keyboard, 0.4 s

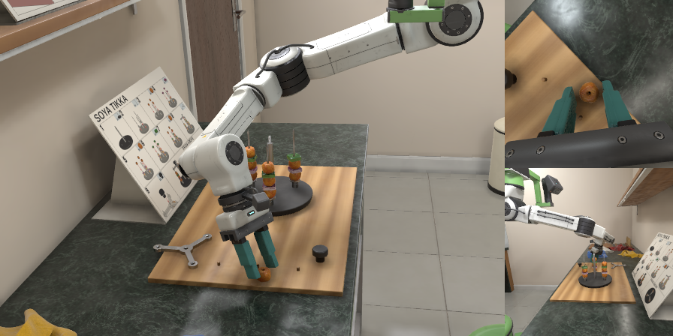R -20 635 964, 28 92 -28, -71 0 -70, 39. Base. Camera 1494, -2 41 91, 100 6 0

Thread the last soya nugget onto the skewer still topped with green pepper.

> f6 x3
